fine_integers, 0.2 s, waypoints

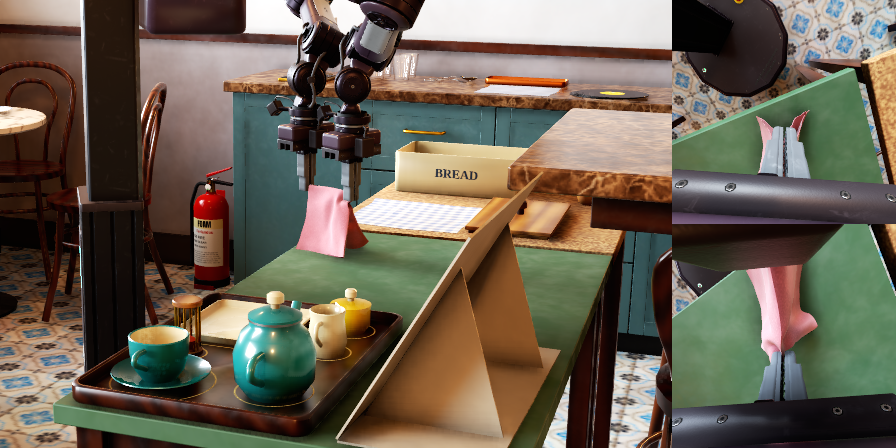R 333 -88 120, 0 1 -100, 88 48 1, 2. L 272 22 119, 1 -1 -100, 88 48 0, 2. Base. Camera -216 -2091 557, 24 94 -23, 97 -25 1
33269,-8764,12031,-15990,-27026,-188,175,27178,2246,11946,15998,26915,-78,173,0,0,0

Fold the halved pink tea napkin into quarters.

30195,-8566,13352,-19141,-24848,-36,0,27023,3461,13258,19169,24787,-98,147,-11,11,-1
